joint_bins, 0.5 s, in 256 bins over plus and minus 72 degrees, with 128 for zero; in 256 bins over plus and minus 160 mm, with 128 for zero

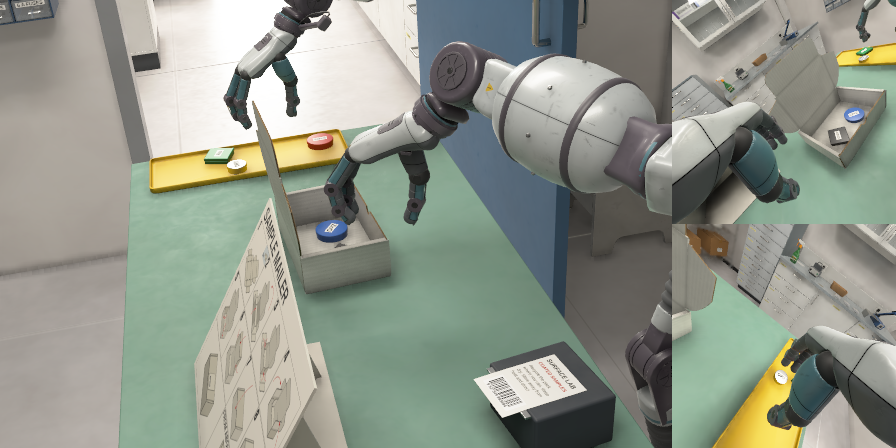R joints 46 76 -49 91 71 -44 16, 661 -595 983, 0 1 -100, 100 0 0, 75, tips 21 10 153, 30 106 155, 6 105 155. L joints 74 37 -78 113 41 -64 49, 645 -29 1037, 8 -5 -100, -86 50 -9, 68, tips 21 -14 153, 30 -102 155, 6 -103 154. Torso joints 565. Base. Camera 1037 1036 1675, -25 -83 -50, -94 34 -9

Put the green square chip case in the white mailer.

141 112 128 97 113 118 143 162 128 128 128 128 128 128 128 128 128 128 128 128 128 128 128 128 146 128 128 128 128 128 128 128 128 128 128 128 128 128
